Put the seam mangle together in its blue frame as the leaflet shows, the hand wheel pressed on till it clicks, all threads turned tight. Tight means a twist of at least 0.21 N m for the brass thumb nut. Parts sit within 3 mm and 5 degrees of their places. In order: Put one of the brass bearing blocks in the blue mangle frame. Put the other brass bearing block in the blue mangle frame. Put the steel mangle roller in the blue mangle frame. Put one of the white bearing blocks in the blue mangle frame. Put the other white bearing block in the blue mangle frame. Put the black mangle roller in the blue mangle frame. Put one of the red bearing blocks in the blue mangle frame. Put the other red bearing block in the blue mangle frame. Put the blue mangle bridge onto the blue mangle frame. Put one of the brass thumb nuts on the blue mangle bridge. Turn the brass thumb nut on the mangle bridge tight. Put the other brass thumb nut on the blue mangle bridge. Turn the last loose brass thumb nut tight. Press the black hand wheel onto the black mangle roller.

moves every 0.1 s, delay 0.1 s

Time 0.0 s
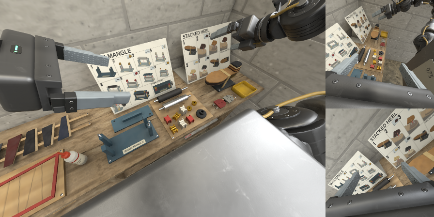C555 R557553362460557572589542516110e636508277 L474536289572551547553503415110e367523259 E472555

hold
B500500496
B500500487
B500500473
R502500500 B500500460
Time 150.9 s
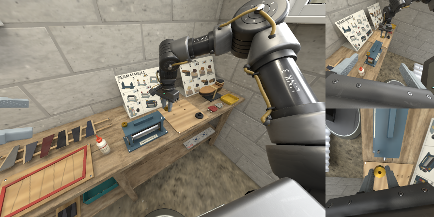C540 R500598356500600500416500554029e552506328 L425543288560551562570503429110e345524195 E483540

R487509488500479500500e488498497
R494511494500490501500
R498505499500496501500
hold
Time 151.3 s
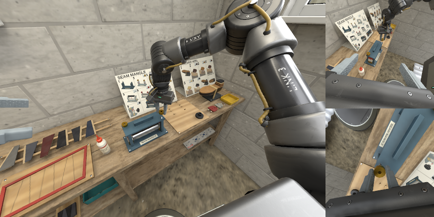C540 R496600352500600500405500531029e548505327 L425543288560551562570503429110e345524195 E483540

hold
hold
R501507500500500499500
R501514500
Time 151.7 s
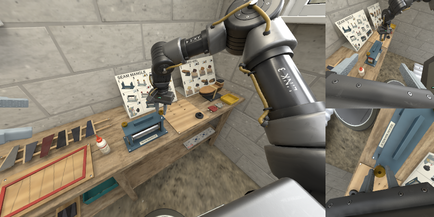C540 R495601352500600500405500530029e549506327 L425543288560551562570503429110e345524195 E483540

R501516499
R500512499
R500508500
R500507500
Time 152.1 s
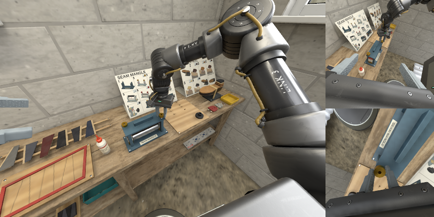C540 R496606352501600500405501530029e548509329 L425543288560551562570503429110e345524195 E483540

hold
hold
hold
hold
R501501500500522500500
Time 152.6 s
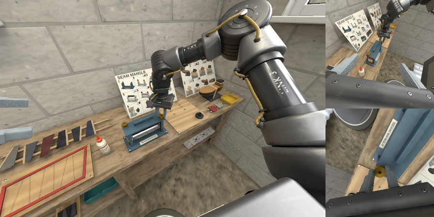C540 R496608352500600500405500530029e548510329 L425543288560551562570503429110e345524195 E483540

R501501500500543500500
R501501500500557500500
R500501500501559500500
R500501500501560500500
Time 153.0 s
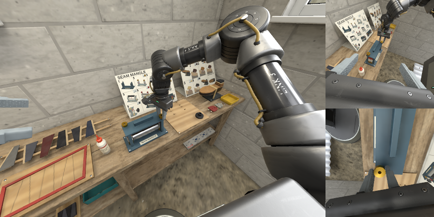C540 R496608352500600500442500581029e550513332 L425543288560551562570503429110e345524195 E483540

R500501500501559500500
R500501500500559500500e503509505
R500501500501559500500
R500501500501559500500
